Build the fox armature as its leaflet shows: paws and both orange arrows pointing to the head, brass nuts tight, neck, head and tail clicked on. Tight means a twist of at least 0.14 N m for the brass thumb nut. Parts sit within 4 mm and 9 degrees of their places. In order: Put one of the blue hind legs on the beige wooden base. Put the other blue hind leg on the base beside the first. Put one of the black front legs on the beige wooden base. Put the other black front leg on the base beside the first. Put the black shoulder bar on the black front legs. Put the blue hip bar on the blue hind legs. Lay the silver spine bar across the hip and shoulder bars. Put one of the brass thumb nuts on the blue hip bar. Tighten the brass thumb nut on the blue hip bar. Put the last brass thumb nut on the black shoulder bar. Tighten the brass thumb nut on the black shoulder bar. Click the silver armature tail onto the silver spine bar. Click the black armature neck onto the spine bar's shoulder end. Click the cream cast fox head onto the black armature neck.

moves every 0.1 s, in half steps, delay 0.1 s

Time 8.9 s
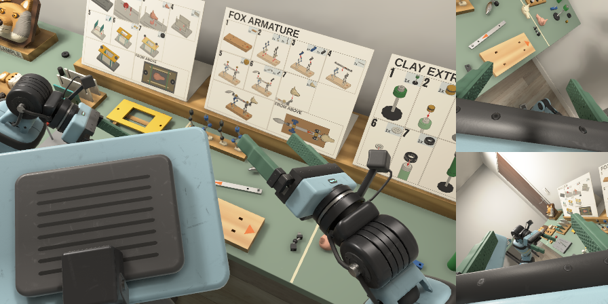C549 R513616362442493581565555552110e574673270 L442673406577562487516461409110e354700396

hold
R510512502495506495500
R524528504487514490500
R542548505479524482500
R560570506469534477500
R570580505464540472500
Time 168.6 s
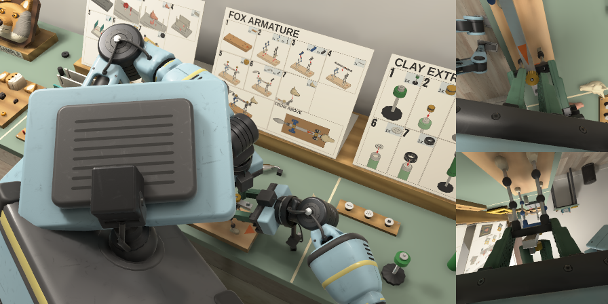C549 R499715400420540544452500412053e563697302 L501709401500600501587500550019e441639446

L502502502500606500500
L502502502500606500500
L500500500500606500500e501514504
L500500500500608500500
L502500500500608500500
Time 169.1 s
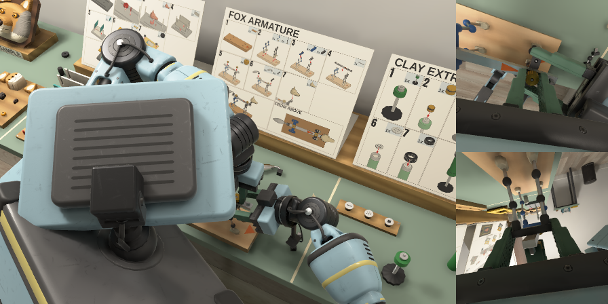C549 R499715400420540544452500412053e563697302 L501709401499600501588501453019e442643448

L502500502500606498500e501518504
L502500502500606498500
L500500500500608500500e499510504
L502500500500608500500
L502500500500606500500
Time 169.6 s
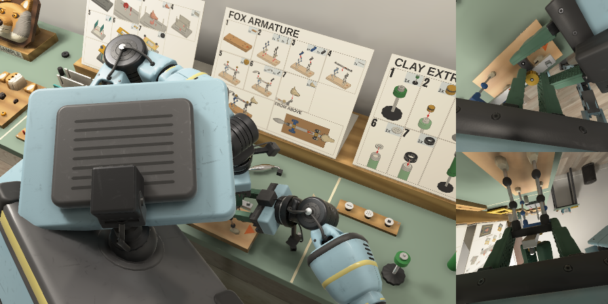C549 R499715400420540544452500412053e563697302 L501709401499600501505501400019e442648449

L502500502500606498500
L502500502500608498500e500510502
L502500502500608500500
L502500500500606500500
L502500500500606498500
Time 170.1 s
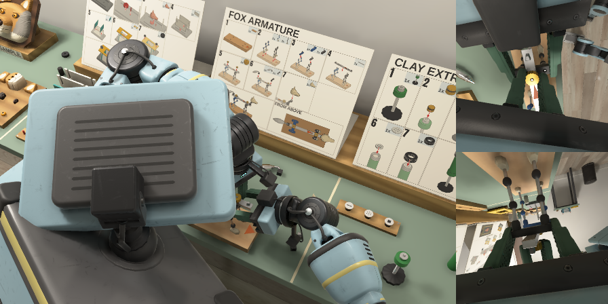C549 R499715400420540544452500412053e563697302 L501709401499600501417500444019e442652450

L502500502500608498500e500510502
L502500502500608500500
L502500500500606500500
L502500500500606498500e500510502
L502498502502606498500
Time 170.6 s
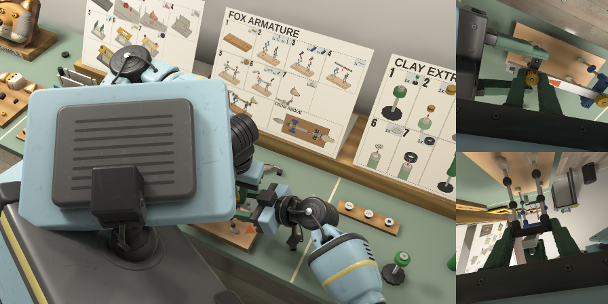C549 R499715400420540544452500412053e563697302 L501709401499600501409499542019e443656450

L502498502502608498500
L502500502502608500500e504508501
L502500502500606500500
L502498500500606498500
L500498502502608498500e500508502
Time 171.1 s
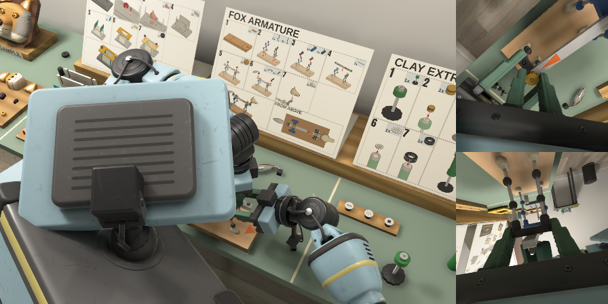C549 R499715400420540544452500412053e563697302 L501709401499600500490499599019e443659451

L500500502502600498500
L502498502500560500500
L502498502500520500500
hold
hold
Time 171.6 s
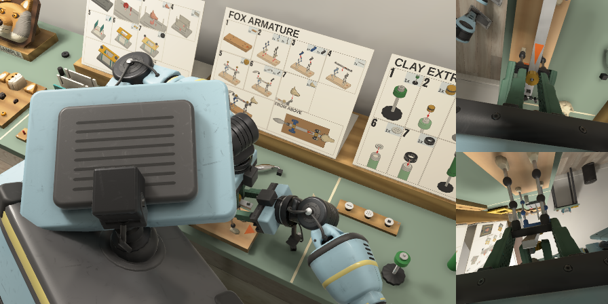C549 R499715400420540544452500412053e563697302 L501709401499600500546500589019e443661451

L502498502502500500510
L502498502502500500508
hold
hold
L498500500500476500500
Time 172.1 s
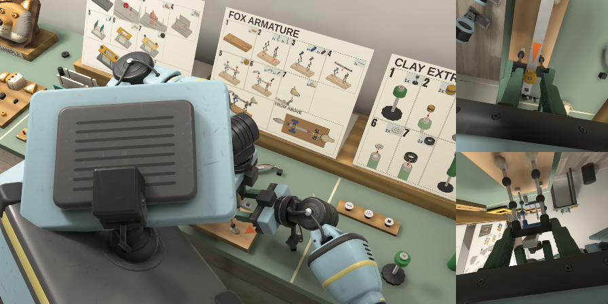C549 R499715400420540544452501412053e563697302 L501709401499600501547499588027e444661451

L500500498500436500500e498488500
L500500500498408500500
L500500500498400500500
L498502500500400500500e500490500
L500500498500402500500
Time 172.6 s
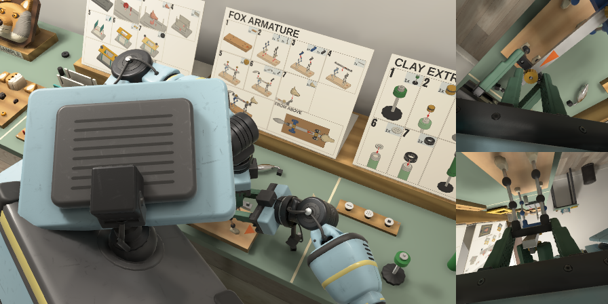C549 R499715400420540544452501412053e563697302 L501709401500600501478499597027e443659451

L500500500500402500500
L500500500498400500500e496488499
L500500500498400500500
L500500500500400500500
L500500500500400500500e498486498
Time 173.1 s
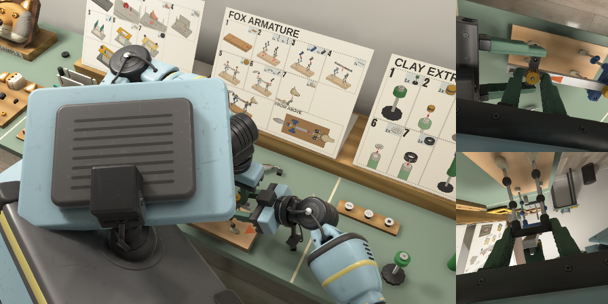C549 R499715400420540544452501412053e563697301 L501709401500600501408499538027e443656450

L500498500500400500500
L500500500498400500500
L500500500498402500500e498488498
L498500500500402502500
L500500498500400500500
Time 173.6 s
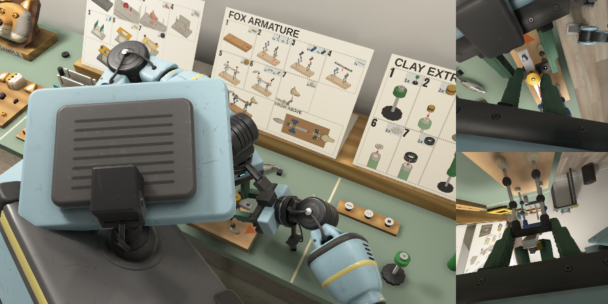C549 R499715400420540544452501412053e563697301 L501709401500600501415500447027e442653450

L500500500500400500500e499484496
L500500502500400500500
L500500500500422500500
L500500500500464500500
L500500500
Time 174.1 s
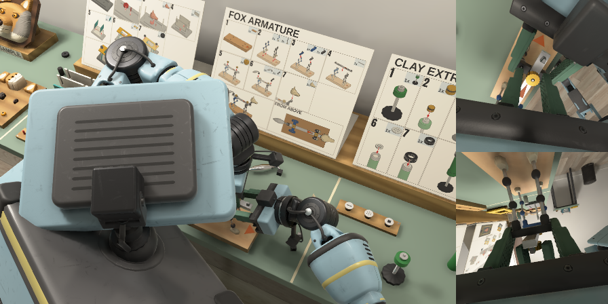C549 R499715400420540544452501412053e563697302 L501709401500600501482501402027e442650449

hold
hold
L500500500500500500486
hold
hold
hold
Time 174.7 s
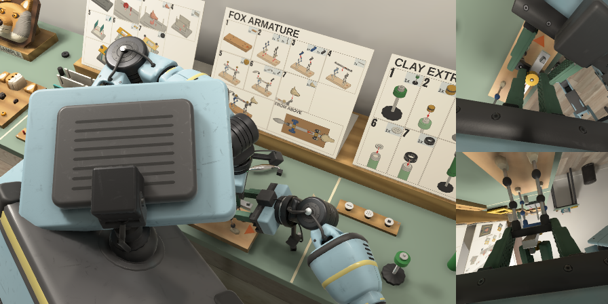C549 R499715400420540544452500412053e563697302 L501709401500600501483501401019e442650449

hold
L500500502500500500493
L500500502500500500504
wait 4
L500500500500542500500
L502502500500586500500e502508502
L502502502500600500500
L502502502500600498500
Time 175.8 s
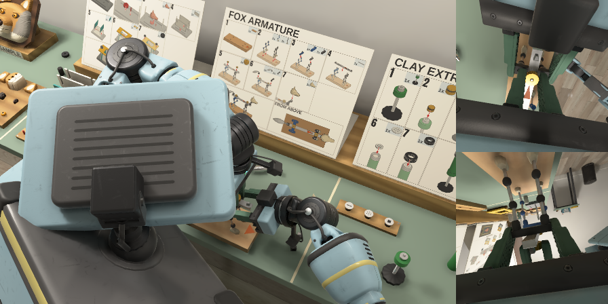C549 R499715400420540544452500412053e563697302 L501709401499600501444500417019e442651449

L500502502500598498500
L500500502502598500500e502506500
L502500502502600500500
L502500502502600500500
L502500502500600498500
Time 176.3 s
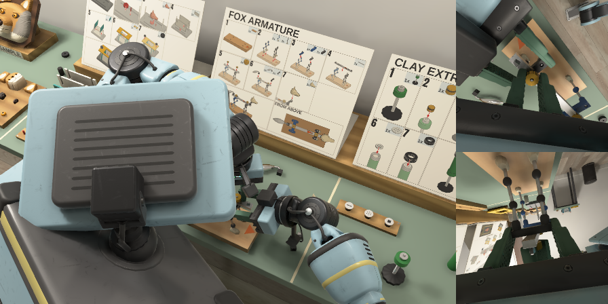C549 R499715400420540544452500412053e563697302 L501709401499600501400499497019e442654450

L502500502500600498500e500510502
L502500502502600498500
L502502502502600498500
L502502502502600500500e504510501
L502500502500602500500
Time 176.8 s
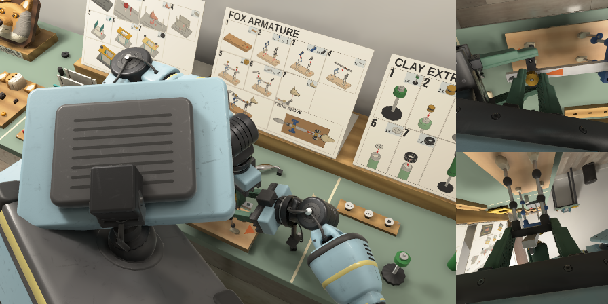C549 R499715400420540545452500412053e563697301 L501709401499600501440499580019e443658451

L502500502500602498500e500504500
L502500502500600498500
L502500500502600498500
L502500502502594498500
L500500502500560500500
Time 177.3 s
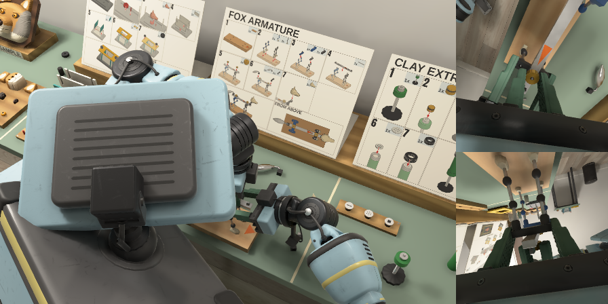C549 R499715400420540545452501413053e563697301 L501709401500600501530499595019e443660451

hold
L500500502502504500500
hold
R500502498500498500517 L502500502502502500510
L500500502502502500508
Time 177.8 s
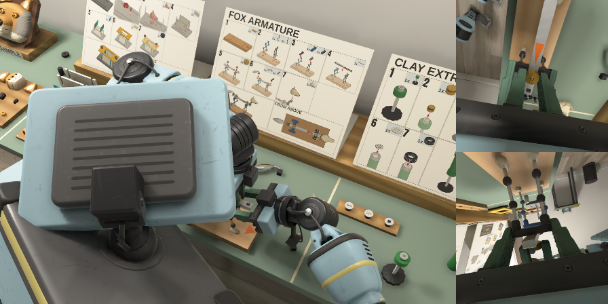C549 R499715400420540545451501413053e563697301 L501709401499600501546500589020e443661451

L500500500500500500500
hold
hold
hold
R518490491 L500488500
R536480480 L500474500
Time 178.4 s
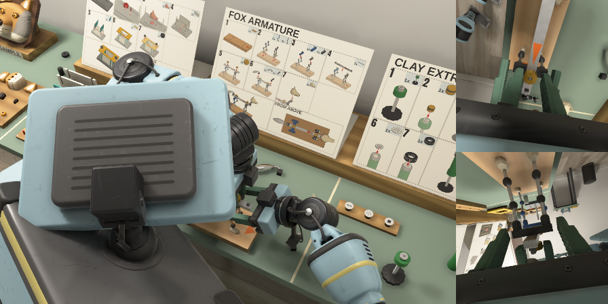C549 R499715400420540544452501412070e563697301 L501709401499600501546500589027e443661451

R547476471 L500468500e500478498
R549476472 L500470500e496474497
R538480480 L500478500e500488498
R522488489 L500488500e502496498
R509496495
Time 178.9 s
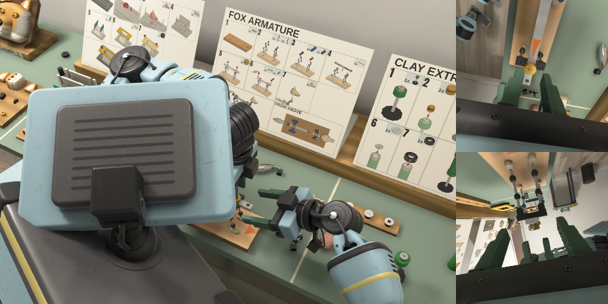C549 R510709394420540544452501412070e566694294 L501702401500600501546499589027e443657450

L500498500
hold
hold
R511498498506498487500 L508500511502488500495
R523498496512494474500 L518502523504474501500
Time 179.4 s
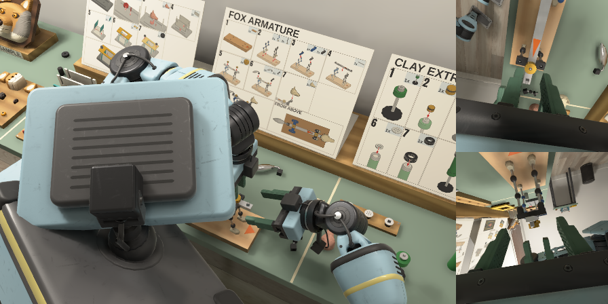C549 R511708393420540544452501412070e566694293 L501701401499600501546500589027e443656450

R538498492519490461500 L527510535504462499500
R548496490523488449500 L533522544506452499500
R553494488524484443500 L538530551506444499500
R557494487524482441500 L540534551507440497500e511506498
R559494485522478441500 L540536553509440495500
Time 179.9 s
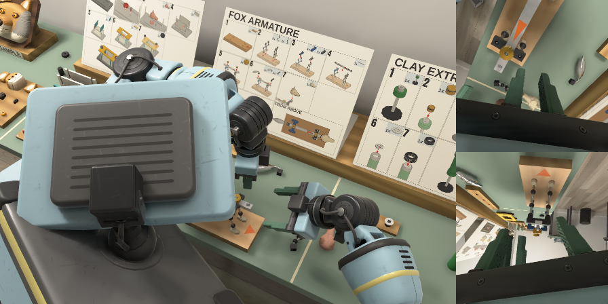C549 R522707391436561546468533411070e569684290 L508705411499600506508495599022e445658450

R557492485518476440500 L540536553509440495500
R557490487514474439500 L542536554507440495500
R557492487510472439500e503450494 L542538554507440493500
R559490485506470440500e500450498 L540538553507440493500
R561490484502468439500e500456498 L540538553508440491500
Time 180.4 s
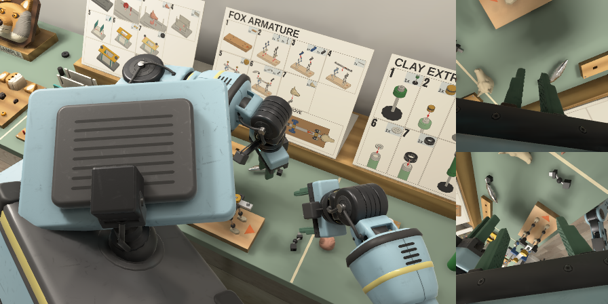C549 R538705387467583546516553417070e571672287 L519716427498599513452488587022e449661448

R559490483498466441500e500462498 L542540554510440491500
R559488483495466442500e498464502 L540538553510442491500
R557484485491466444500e495460505 L537534547508448491500
R555488485488468447500e495462505 L530534539506456491500
R547492487489472456500 L518532527505472495500
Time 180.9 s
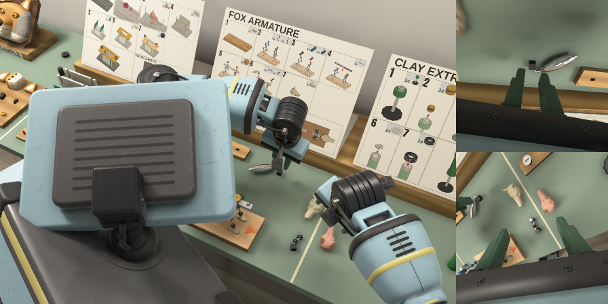C549 R554702382503592539566527430070e571661287 L530726441497598519412488546022e456667445

R536492490489478466500 L508528511502488498500
R521492493493488479500 L504514503
R511496498498494489500
L500500500
hold
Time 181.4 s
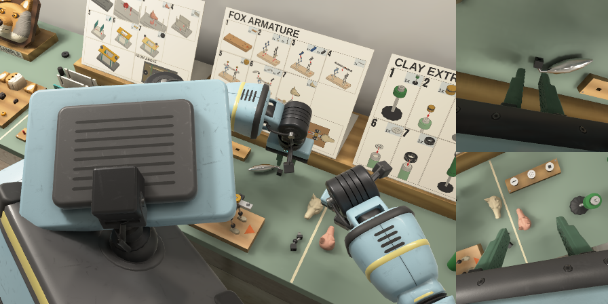C549 R563700380523591534582501442070e570656287 L533731445496598521407489534022e459670443

hold
R500500500 L491512505
L485524508
L487532508
L493530505
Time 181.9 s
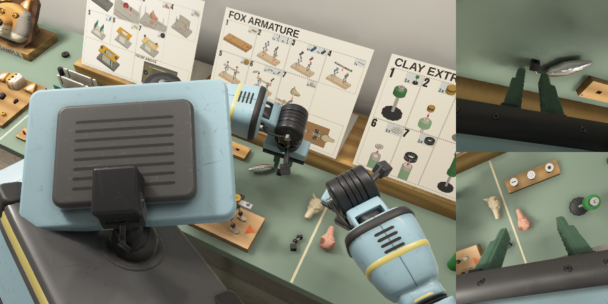C549 R563700380523591534582501442070e570656287 L530735446496598521407489534022e457671444

L498524502
L500516502
hold
hold
hold
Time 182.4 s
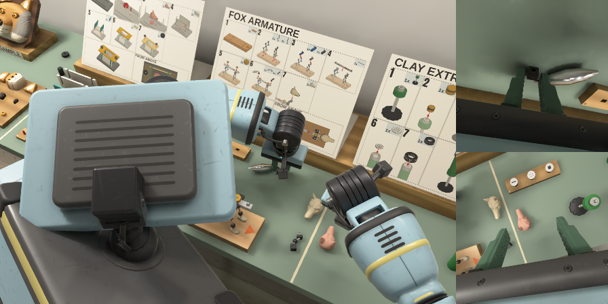C549 R563700380523591534582501442070e570656287 L530740447496598521407489534022e457674445

hold
L500500500
L500500500500500498495
hold
L500500500500500500495
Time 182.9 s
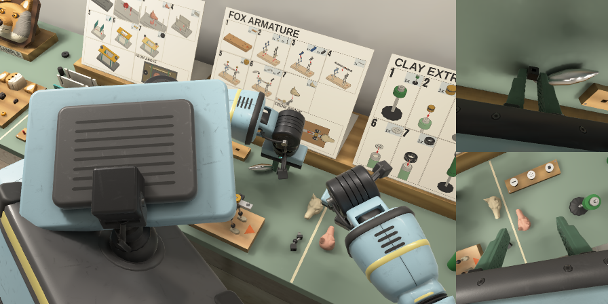C549 R563700380523591534582501442070e570656287 L530740447497598521407490534017e456674445

hold
L500500500500500500496
hold
L500500500500500500496
L500500500500500500505
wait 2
L500478500
L500456500
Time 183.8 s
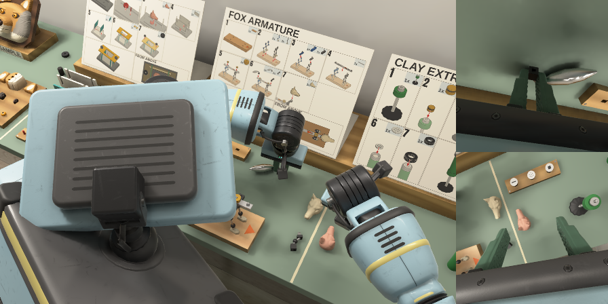C549 R563700380523591534582501442070e570656287 L530739447497598521407490534013e456674445

L500442500
L500442502e500466500
L500456502e502468498
L500474500e498484500
L498490500
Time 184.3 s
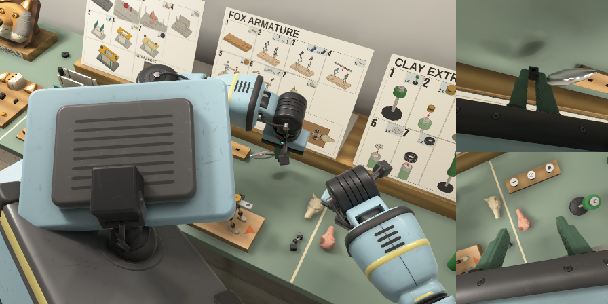C549 R563700380523591534582501442070e570656287 L530725447497598521406490534013e455666445

hold
R500500500
hold
B499500501
B495499509
B486496523
B476493539
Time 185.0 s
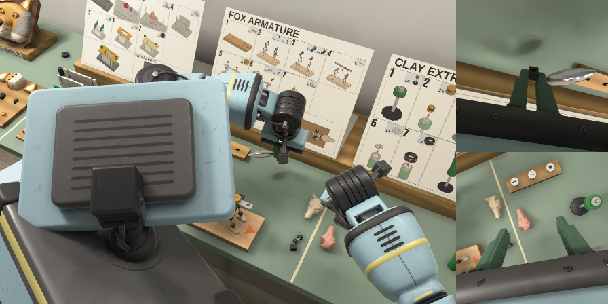C549 R562700381522591534582501443070e570656288 L528725447497598521406490533013e453666445

B468490552
B462488561
L500498498 B459487566
B459487567
B461488564
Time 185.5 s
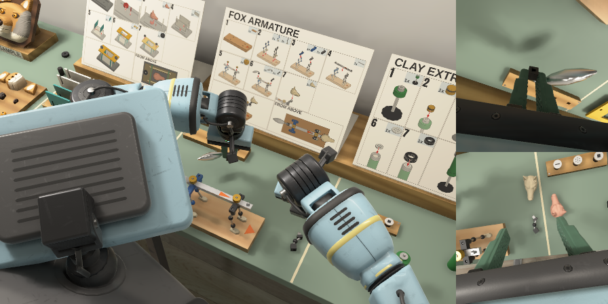C549 R535700389515591538592501461070e562656299 L489725447493598520401490513013e416666430

B466489557
B473491545
B481494531
B491498515
hold
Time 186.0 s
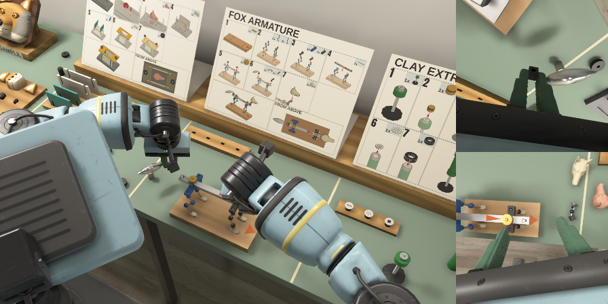C549 R509700391508591540598501480070e553656309 L452724439489598519401490494013e384666408

hold
hold
hold
hold
hold
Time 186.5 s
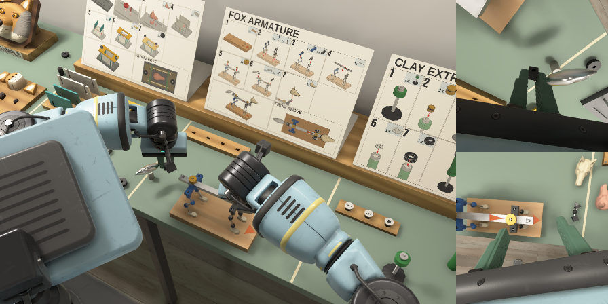C549 R508700392507591540598501480070e552656309 L451725439489598518401490493013e383666408

hold
hold
hold
Le502492500
Le502478498
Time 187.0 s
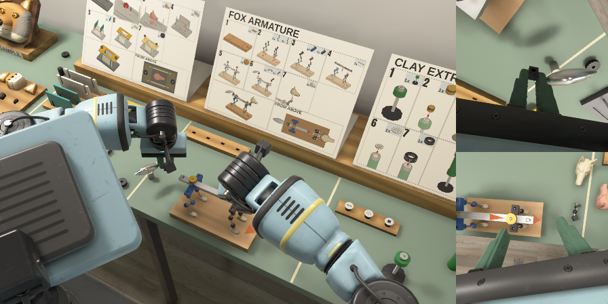C549 R508700391507591540598501480070e552656309 L451725439489598518401490493013e383666408

L500500498e505468497
L502500498e505462495
Le509466495
R500500500500500500460 L488500502498500500500
L468500509498496500500e471488501
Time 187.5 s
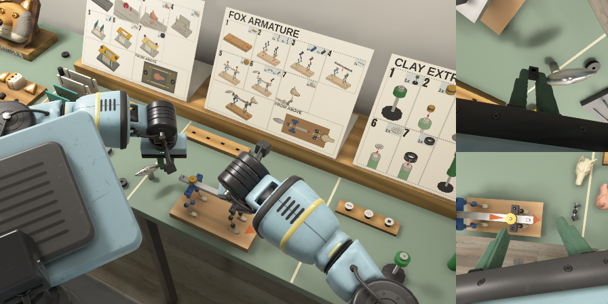C549 R508700391507591540598501480070e552656309 L451725439489598519401490493013e385658407

Re500496498 L443502513496492497500e447492503
L420500515495488493500e418496503
L414500506495482483500
L422492491495476469500
L456488470491470456500
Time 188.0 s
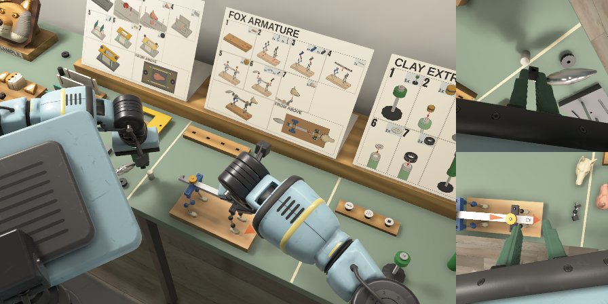C549 R508700392507591540598501480030e552655309 L432725442498599514402500482013e367656407

L502486454486466449500
L537486445482466450500
L556486440476466451500e459516489
L563488435469466452500
L567486436465468454500
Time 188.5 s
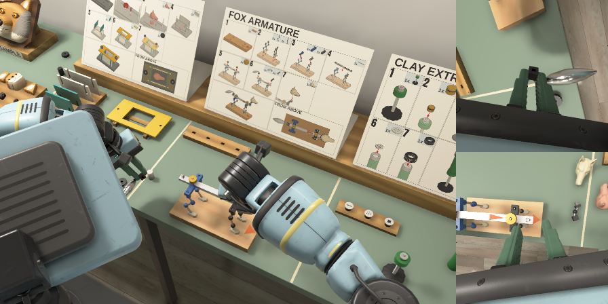C549 R508700391507591540598501480030e552656309 L438722428540592505423537448013e344661403

L569482438460468457500
L567478440458468461500
L564470442456470462500e500520500
R500500500 L562464445452472462500e504518501
L559460451449474463500e506518503
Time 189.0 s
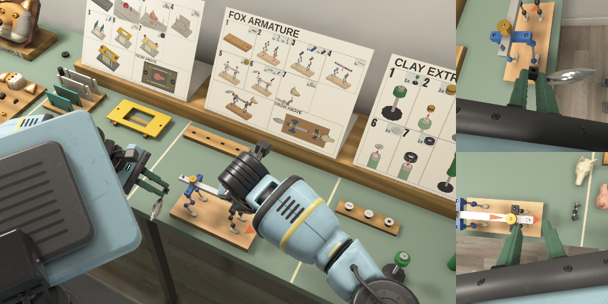C549 R508700391507591540598501480030e552655309 L456716411573568492459534415013e341668402

L554458452449476467500
L550454457446478469500
L545454463446478471500
L539460470444480472500
L537464474443482474500
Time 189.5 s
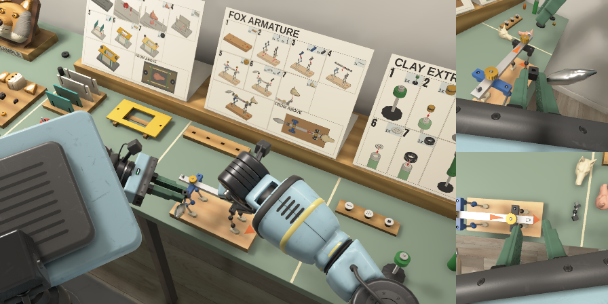C549 R508700391507591540598501480030e552655309 L470704400592536485486495401013e344673403

L532466479441482476500
L527466484441482478500
R498500502498494500500 L524466490441484478500
R493502505496482499500 L521468495441484476500
R488504510494468497500 L516470499441484476500
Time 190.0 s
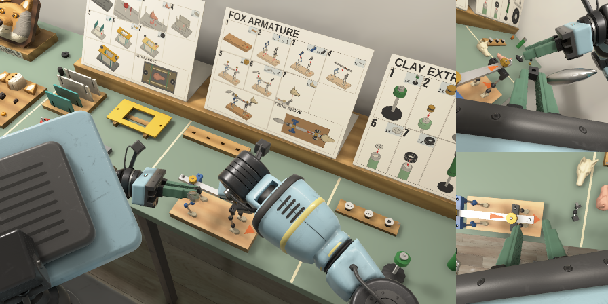C549 R508700392506592540599501484030e552656309 L479695395599506490495444417013e348682404

R486504514490454496500 L514470502441486476500
R483504515490446496500 L511474506441488476500
R481506515492440497500 L509478510441488476500
R479506517492438499500 L504480515441488476500
R479504517494438501500 L501484516439490474500
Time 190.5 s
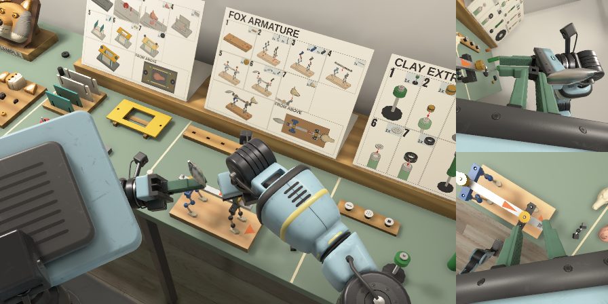C549 R503701396491594532595498532030e550658313 L483688396598482507486410459013e351699401

R481504517498436502500 L497488520439490474500
R481506517500436502500 L494492521441488474500
R481504515502440502500 L492496521444488472500
R484506514503446505500 L488502522444488471500
R486510512503458505500 L484506524444488471500
